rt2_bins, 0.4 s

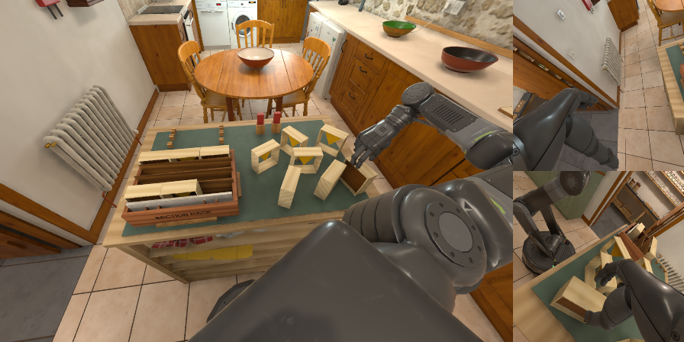R 161 -605 143, 0 2 -100, 23 97 2, 55, tips 15 12 124, 24 81 125, 6 82 125, -10 41 66, -21 39 60. L 456 427 532, 0 0 -100, -100 0 0, 96, tips 15 12 123, 21 -106 124, 4 -106 125, -13 -107 122, -28 -104 102. Base. Head -38 50. Camera 51 -48 604, 50 -39 -77, -61 -79 0

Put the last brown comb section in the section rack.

0 128 128 114 128 128 128 109 128 128 128 128 128 128 128 128 128 128 128 128 128 128 128 128 128 128 128 128 128 0 128 128 128 128 128 128 128 128 128 128 128 128 128 128 128 128 128 128 128 128
